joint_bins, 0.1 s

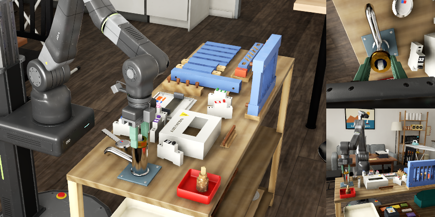R joints 19 37 75 0 68 170, 545 -238 968, 0 -1 -100, 15 99 -1, 41. Torso joints 416. Base. Camera 1131 -1415 1773, -35 81 -47, 91 41 2

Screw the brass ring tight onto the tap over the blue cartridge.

128 128 128 128 128 129 130 128 128 128 128
